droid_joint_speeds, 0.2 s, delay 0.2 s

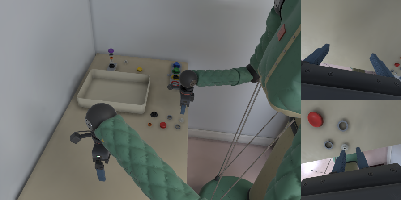R joints -7 24 -27 125 18 -106 36, 446 -165 863, 0 0 -100, 0 -100 0, 28. L joints 47 57 -54 108 68 -94 43, 716 370 1075, 0 0 -100, 0 -100 0, 110. Torso joints 916. Base. Camera 542 867 1803, 6 -75 -65, -99 -12 4

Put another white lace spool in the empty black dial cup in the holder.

[-0.02, 0.00, -0.01, -0.05, -0.02, 0.06, -0.01, 0.75, 0.00, 0.00, 0.00, 0.00, 0.00, 0.00, 0.00, 0.00, 0.000, 0.000, 0.000, 0.00]
